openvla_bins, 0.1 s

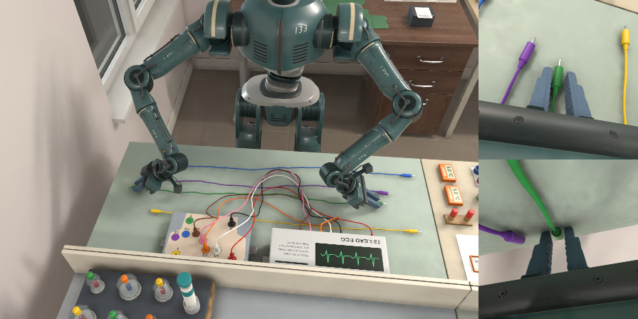R -358 93 1462, -74 39 55, -11 74 -67, 18. L 451 140 1376, 79 45 41, -8 74 -67, 18. Base. Camera 1145, -4 -67 -74

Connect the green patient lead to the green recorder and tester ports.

128 128 128 128 128 128 41 128 128 128 128 128 128 42 128 128 128
